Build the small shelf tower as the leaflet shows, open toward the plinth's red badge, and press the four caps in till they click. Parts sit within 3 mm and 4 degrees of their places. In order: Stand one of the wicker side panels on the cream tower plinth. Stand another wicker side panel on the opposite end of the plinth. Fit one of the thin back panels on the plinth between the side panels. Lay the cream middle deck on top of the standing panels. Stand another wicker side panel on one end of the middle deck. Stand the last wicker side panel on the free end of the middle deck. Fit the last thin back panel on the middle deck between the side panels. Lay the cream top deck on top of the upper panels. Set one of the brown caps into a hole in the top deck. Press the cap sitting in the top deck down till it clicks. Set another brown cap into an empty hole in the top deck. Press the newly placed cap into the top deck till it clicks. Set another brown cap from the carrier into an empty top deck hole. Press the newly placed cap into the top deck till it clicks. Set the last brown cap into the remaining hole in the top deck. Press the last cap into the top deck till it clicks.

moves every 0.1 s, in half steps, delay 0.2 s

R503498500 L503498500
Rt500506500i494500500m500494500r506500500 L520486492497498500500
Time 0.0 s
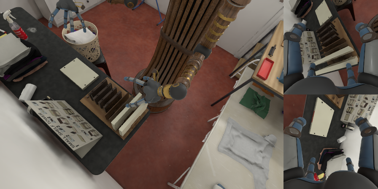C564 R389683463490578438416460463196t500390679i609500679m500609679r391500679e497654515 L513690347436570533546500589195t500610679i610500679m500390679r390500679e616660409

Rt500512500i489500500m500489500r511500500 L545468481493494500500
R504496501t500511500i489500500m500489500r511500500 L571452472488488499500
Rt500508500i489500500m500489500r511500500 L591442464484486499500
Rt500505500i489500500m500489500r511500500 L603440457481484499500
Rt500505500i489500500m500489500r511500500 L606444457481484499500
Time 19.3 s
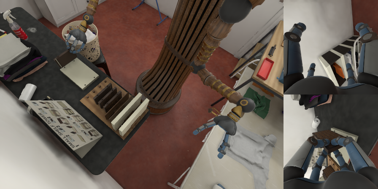C564 R380731456449558436581558488019t500482678i517498677m498520678r480503678e460623567 L619701276444557440497571571195t500610679i610500679m500390679r390500679e627699409

Rt498515491
Rt498515491m509479487
Rt498515491
Rt498515491
Rt498515491
Rt498515491
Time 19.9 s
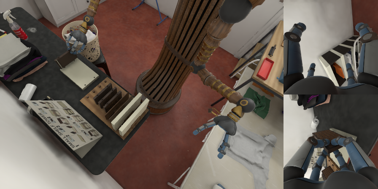C564 R380734456449558436581558487019t500482678i517498676m498520678r480503678e461626566 L619701276444557440497571571195t500610679i610500679m500390679r390500679e627699409

Rt498515491
Rt498515491m510479487
Rt498515491
Rt498515491
R502498501499502502500t498515491
R500500500497502501500t497515491
R501502498496500500500t497515491
R501502498495500502500t497515491
R503504499t497515491
R503508499t497515491m510479487
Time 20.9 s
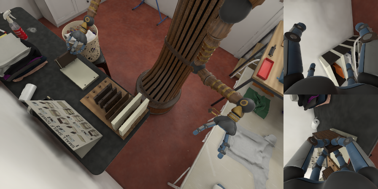C564 R379734456448556436580558486019t500482678i517498676m498520678r480503678e462628567 L619701276444557440497571571195t500610679i610500679m500390679r390500679e627699409

R503508499t497515491m511479487
R503508499t497515491
R502506501t497515491
R504504502t497515491
R503502499t497516491
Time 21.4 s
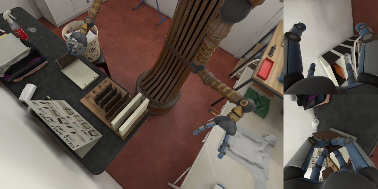C564 R379737456448555435580558485019t500482678i517498676m498520678r480503678e465634567 L619701276444557440497571571195t500610679i610500679m500390679r390500679e627699409

R503500499t497516491
Rt497516491
Rt497516491
Rt497516491
Rt497516491m512479488
Rt497516491
Rt497516491
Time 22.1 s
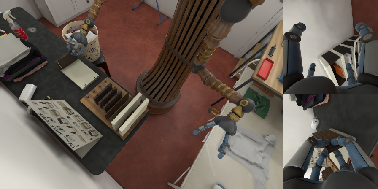C564 R379738456448555435580558485019t500481678i517498677m498520678r480503678e466635567 L619701276444557440497571571195t500610679i610500679m500390679r390500679e627699409

Rt497516491m512479487
Rt498508496i493504497m504489495r512496494
Rt500499500i499500500m500499500r501500500
Ri501500500m500501500r499500500
R502500501500500500500t500499500i502501500m501502500r499499500
Rt500499499i503502499m502502499r499499499
Rt500498499i503501500m502503500r498499499
Rt500490499i510502501m502509500r492498499
Rt500489500i511502502m503511501r490497500
R503496499t500493501i508502502m502507501r493498501
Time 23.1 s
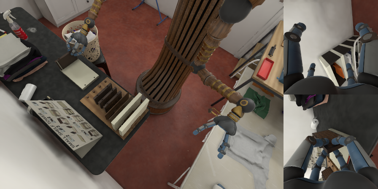C564 R379738456448555435580558485027t500478678i521498676m498524678r476503678e466635567 L619701276444557440497571571195t500610679i610500679m500390679r390500679e627699409

Rt500499501i503501501m501501501r499499501
R509490509
R522476524
R535468519504500497500
R542468496511500492500e445404489
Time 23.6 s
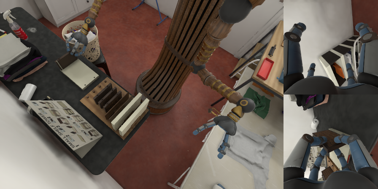C564 R380737457448555435580558485042t500470679i530500678m500531679r469500679e466634568 L619701276444557440497571571195t500610679i610500679m500390679r390500679e627699409

R546474473515500487500e424390459
R550478455519500484500e418394434
R562478432521500484500e418402412
R569478416523500484500e422416394
R572480406523498484500e434436388
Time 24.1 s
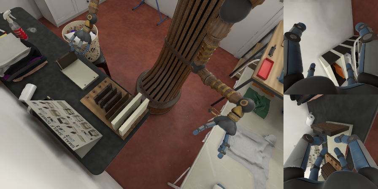C564 R393730452453567442585551490041t500470679i530500678m500530679r470500679e454611564 L619701276444557440497571571195t500610679i610500679m500390679r390500679e627699409

R574480400521498484500e443450379
R576482397522498482500e445444356
R574484396521500484500e456456357
R571484394521500484500e470480373
R572486395521498484500e481500382
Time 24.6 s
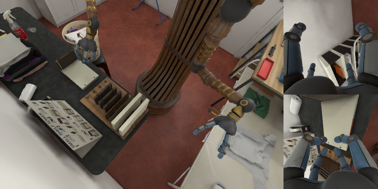C564 R410727430464582455592540499041t500470679i530500678m500530679r470500679e437595534 L619701276444557440497571571195t500610679i610500679m500390679r390500679e627699409

R572486397521498484500e487494370
R571488399521498484500
R569490398520500485500
R570490396520500485500
R569494398521500484500
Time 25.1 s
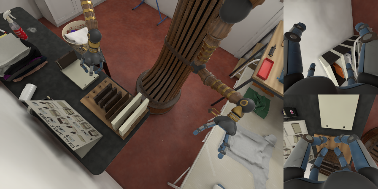C564 R431724399479594474597524507041t500470679i530500678m500530679r470500679e432591500 L619701276444557440497571571195t500610679i610500679m500390679r390500679e627699409

R564498404521500484500
R558502417519498483500e533526389
R547506434516498485500e533530412 Le499502497
R531510453514500489500e528532436
R520510472511500490500
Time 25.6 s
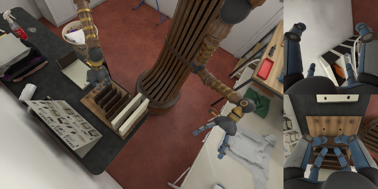C564 R449724373494600492599507510041t500470679i530500678m500530679r470500679e438592465 L619702275444557440497570571195t500610679i610500679m500390679r390500679e627699409

R510510489507500495500
R503506499
R499500502500500500500
hold
hold
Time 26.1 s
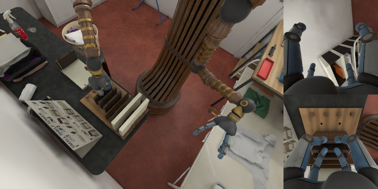C564 R452727368499600500599500510041t500470679i530500678m500530679r470500679e443598454 L619701275444557440497570571195t500610679i610500679m500390679r390500679e627699409

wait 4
R500498504
hold
hold
hold
R499514502498500499500
R501528503
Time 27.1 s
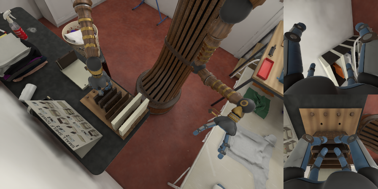C564 R452726368500600500599500510041t500470679i530500678m500530679r470500679e443599455 L619701275444557440497570571195t500610679i610500679m500390679r390500679e627699409

R500528504
R501522503
R501518503e505512494
R501516503e505510494
R501508503e504510497
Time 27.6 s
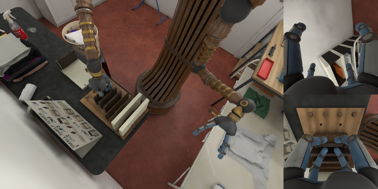C564 R452732368500600500599500510041t500470679i530500678m500530679r470500679e443603454 L619701275444557440497570571195t500610679i610500679m500390679r390500679e627699409

R501504503e503508499
R498502504e503504495
hold
R501498503
hold
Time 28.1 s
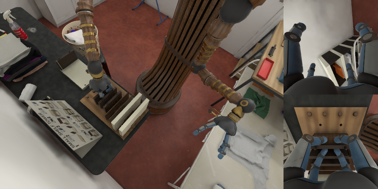C564 R452735368500600500599500510041t500470679i530500678m500530679r470500679e444605453 L619701275444557440497570571195t500610679i610500679m500390679r390500679e627699409

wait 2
Rt500505500i496500500m500495500r504500500
hold
Rt500505500i496500500m500495500r505500500
Rt500505500i496500500m500495500r505500500
Rt500505500i496500500m500495500r505500500
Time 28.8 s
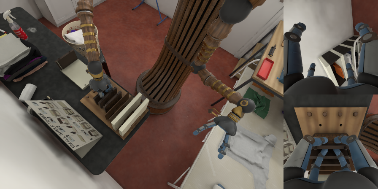C564 R452735368500600500599500510034t500473679i527500678m500527679r472500679e444604453 L619701275444557440497570571195t500610679i610500679m500390679r390500679e627699409

Rt500505500i496500500m500495500r505500500
Rt500500499i496500500m500499499r500499499
Rt500499499i495500500r500499499
Rt500506498i496500498m501493497r507499497
Rt500510496i492501495m501487495r513500495
Rt500513495i486501492m501482492r517499492
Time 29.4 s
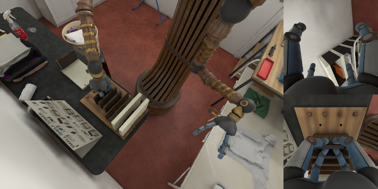C564 R452735368500600500599500510027t500477679i522499679m499524679r476501679e444604453 L619701275444557440497570571195t500610679i610500679m500390679r390500679e627699409

Ri486501492
Rm502485492
Ri489503494r514497493
R501490503t500510494m503485492r515496492
R501478503
R494464508500504500500
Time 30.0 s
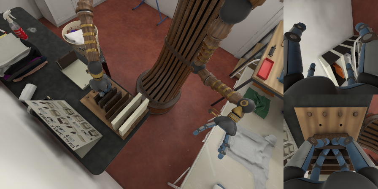C564 R452735368500600500599500510021t500480679i519498677m498520679r479502678e444604453 L619701275444557440497570571195t500610679i610500679m500390679r390500679e627699409

R483452521500510500500i490504495
R475452530501526498500e483466532
R471468533501552498500i491505495m504485492r514495492e485474531
R469482532500568500500e489484523
R469488532500570500500e489490528
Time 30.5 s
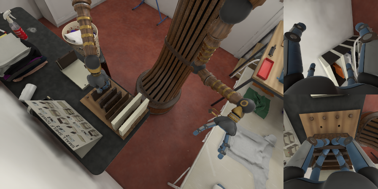C564 R449726371500600500600500500020t500481678i519498677m498520679r479502678e441597459 L619701275444557440497571571195t500610679i610500679m500390679r390500679e627699409

R469488532501570498500i490506495r514494493e490494526
R471490533501572498500e491496524
R472492531500572500500e491498523
R472494531500570500500i491506496r514493493e492494525
R474494532501570498500e493494523
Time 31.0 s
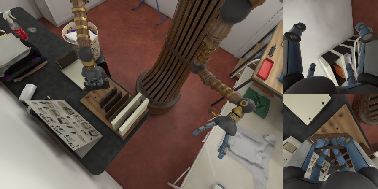C564 R441722380500600500578500438020t500481678i519498677m499520679r479502678e437593467 L619701275444557440497570571195t500610679i610500679m500390679r390500679e627699409

R473494529500570500500e494496517
R473498529502570501500i491507495m504485491r514492492e495498520
R474496527500570500500e495496520
R474496527500572500500e495498520
R477498529500572500500e495502520
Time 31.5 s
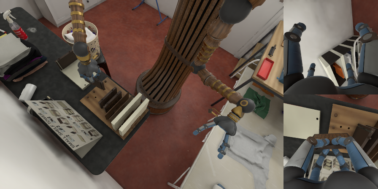C564 R433722387500600500521500402020t500480678i519498678m499520679r479502678e435591473 L619701276444557440497570571195t500610679i610500679m500390679r390500679e627699409

R478500527500570500500e496502518
R476498526500570500500e497498512
R476502526500570500500t500511494m505485492r514491492e497500510
R477502525500570500500e496516522
R480504524500572500500e495532529
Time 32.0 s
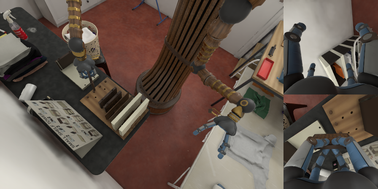C564 R426722394500600500460500408020t500480678i519498677m499520678r479502678e434590479 L619701276444557440497571571195t500610679i610500679m500390679r390500679e627700409

R482508523500572500500e497528525
R482508518500566500500e499512511
R486510515500560500500e500510504
R493512510500550500500e501510503
R499510506499538502500e501506498
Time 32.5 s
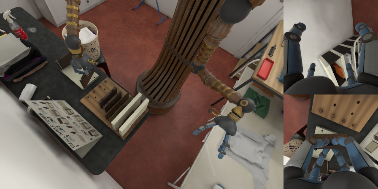C564 R420724400501600500409501459020t500480678i519498677m499520678r479502678e433594485 L619701276444557440497571571195t500610679i610500679m500390679r390500679e627699409

R500512504499524502500
R501516503500510500500
R501514503m506485492r514490493
R499508502
R502504501
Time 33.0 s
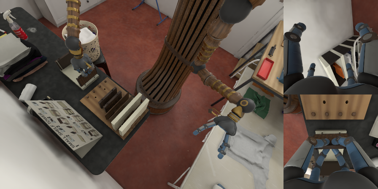C564 R419728402501600500401501490020t500480678i519498677m499520678r479502678e433596485 L619701276444557440497571571195t500610679i610500679m500390679r390500679e627699409

hold
hold
hold
hold
hold
hold
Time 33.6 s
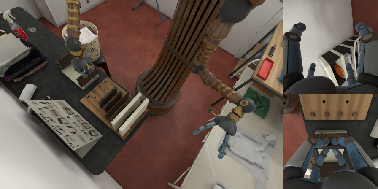C564 R419729402500600500401500490020t500480679i519498677m499520678r479502678e433597485 L619701276444557440497571571195t500610679i610500679m500390679r390500679e627699409

hold
R502498501
hold
Rm507485491
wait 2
R504500502500504500500
R504502502500506500500
R502506501
R502510501
R502512501
R501510503
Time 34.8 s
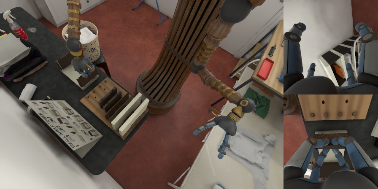C564 R419730402501600500400501492020t500480679i519498677m499520678r479502678e433598485 L619701276444557440497571571195t500610679i610500679m500390679r390500679e627699409

R501508503
R502504501t500512493m508485492
R502500501
hold
hold
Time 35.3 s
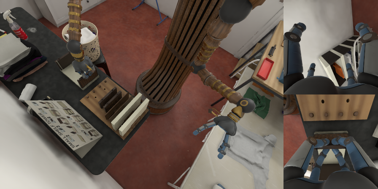C564 R419733402501600500400501492020t500480679i519498677m499520678r479502678e434601484 L619701276444557440497571571195t500610679i610500679m500390679r390500679e627699409

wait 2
R502500501t500506497i495504498m504492497r507496497
Rt500500501i499500500m500499500r501500500
Rt500499500i501500500m500501500r499500500
Rt500499500i502500500m501502500r498499500
Rt500498499i503501499m501502499r498499499
Rt500497500i503501500m501503500r497499500
Rt500491500i508502501m502508500r492498500
Ri508502501r492498500
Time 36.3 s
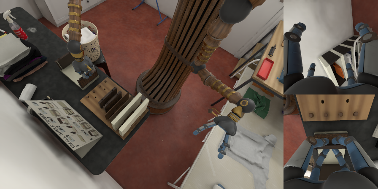C564 R419734401500600500400500492025t500478679i521497677m498523679r477503678e434601484 L619701276444557440497571571195t500610679i610500679m500390679r390500679e627699409

Rt500495500i505501501m501505500r495498500
Ri502501501
R501482503e499484497
R501458503
R504448497500488500500
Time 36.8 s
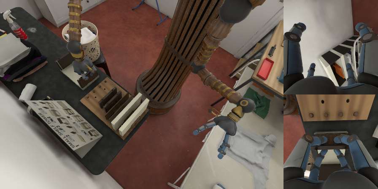C564 R419734401501600500400501492041t500470679i529499679m500530679r470500678e434601484 L619701276444557440497571571195t500610679i610500679m500390679r390500679e627699409

R513456491500464500500
R525468481500442500500i501500500e502482483
R538478467500430500500
R547484458500426500500
R553488454500426500500e508502460
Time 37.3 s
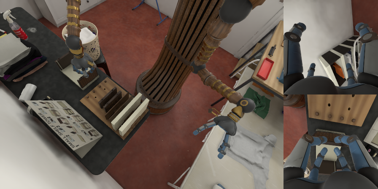C564 R422723399500600500405500467041t500470679i530500679m500530679r470500678e433593484 L619701276444557440497571571195t500610679i610500679m500390679r390500679e627699409

R556490452500426500500e511500450
R560492449500426500500e513504451
R560494449500426500500e515506445
R561496447500426500500e517510446
R561498447500426500500e519512447
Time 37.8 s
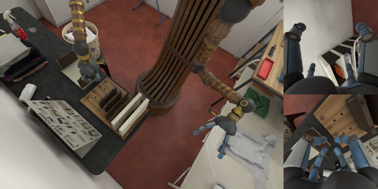C564 R434720387500600500444500417041t500470679i530500679m500530679r470500678e435592473 L619701275444557440497570571195t500610679i610500679m500390679r390500679e627699409

R563500448500426500500e521514448
R562498445500426500500e523512447
R562500445498424499500e525512443
R563502448498424499500e527514444
R562502450499426502500e529518443
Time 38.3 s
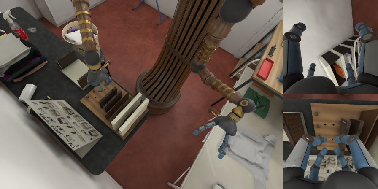C564 R453720370500600501520500402041t500470679i531500679m500530679r470500678e441595458 L619701275444557440497570571195t500610679i610500679m500390679r390500679e627698409

R560502449499426502500e532518442
R558506452500426500500e533518445 Le500500500
R554508453498426499500e534518452
R553510454498426499500e535520455
R547514463497430501500e532522456
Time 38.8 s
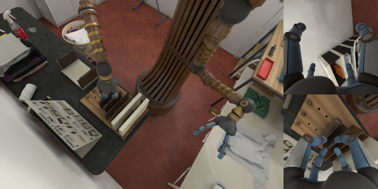C564 R469722355500600501580500440041t500470679i531500679m500530679r470500678e449598443 L619701275444557440496570571195t500610679i610500679m500390679r390500679e627700409

R536514471497438501500e527520466
R525512481500450500500e522518477
R513510491500462500500e515514487
R507510499498476499500e507512495
R502504501497488501500
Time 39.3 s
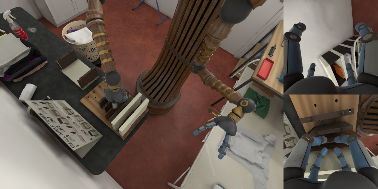C564 R480725345500600501600500498041t500470679i531500679m500530679r470500678e457603433 L619701275444557440497570571195t500610679i610500679m500390679r390500679e627699409

R501502503
hold
hold
hold
hold
hold
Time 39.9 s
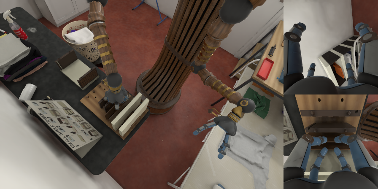C564 R481727344500600500599500510041t500470679i531500679m500530679r470500678e457604432 L619701275444557440497570571195t500610679i610500679m500390679r390500679e627699409

hold
R498512504t500503500i497500500m500498500r502500500
R498526504t500505500i495500500m500496500r504500500
R501528503t500505500i495500500m500496500
R503522504t500505500i495500500m500495500r504500500
R501518503498500499500t500503500m500496500r504500500
R501514503t500502499i497500498m500498499r501500499
